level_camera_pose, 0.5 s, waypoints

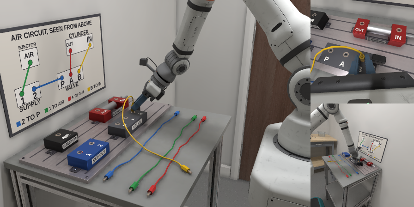R -76 423 1035, -67 74 6, 9 0 100, 14. Base. Camera 495, 0 37 93, 100 1 0
R481606509433574506509500600014 B500500500

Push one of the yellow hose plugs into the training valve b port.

R481609509434575505509501600000
